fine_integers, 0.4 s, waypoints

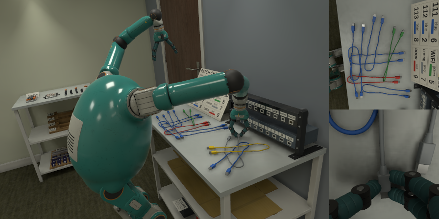R 555 -278 818, 0 4 -100, -60 80 3, 7, tips 0 -12 144, 12 12 146, -12 12 146. L 457 206 1235, 17 5 -98, 95 -27 15, 126, tips 0 75 145, 12 -74 147, -12 -74 147. Base. Camera -340 -1006 1413, 49 80 -35, 82 -56 -11
55491,-27762,81756,-9981,29680,531,672,0,-1182,14405,1151,1236,14614,-1152,1164,14594,45690,20612,123477,24442,18520,2647,12610,0,7514,14544,1151,-7403,14656,-1151,-7404,14656,0,0,0

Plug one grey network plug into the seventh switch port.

55875,-28389,82152,-9984,29677,531,0,0,1749,12544,1151,-1321,13346,-1152,-1308,13328,45693,20616,123475,24442,18521,2647,12610,0,7514,14544,1152,-7403,14656,-1152,-7404,14656,-7,8,0
